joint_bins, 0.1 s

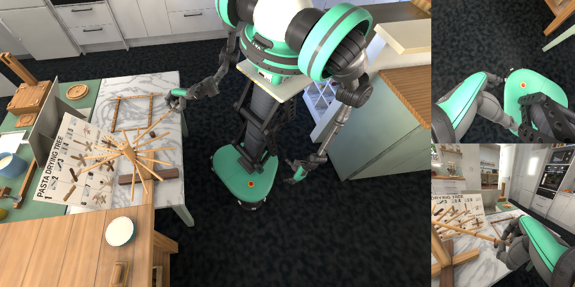R joints -6 11 -35 122 -54 -95 107, 404 -173 1053, 58 -6 -81, 24 -94 24, 0, tips 18 34 107, 19 54 108, 7 44 68, -10 41 61, -22 40 55. L joints -45 12 9 70 70 -25 5, -1 282 657, -5 -69 -72, -48 -62 62, 96, tips 15 12 123, 21 -106 124, 4 -106 125, -13 -107 122, -28 -104 102. Torso joints 456. Base. Camera 583 439 1718, -29 -44 -85, -80 59 -3

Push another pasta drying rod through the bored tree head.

130 127 128 126 128 128 127 0 128 128 128 128 128 128 128 128 128 128 128 128 128 128 128 128 128 128 128 128 128 128 255 128 128 128 128 128 128 128 128 128 128 128 128 128 128 128 128 128 128 128
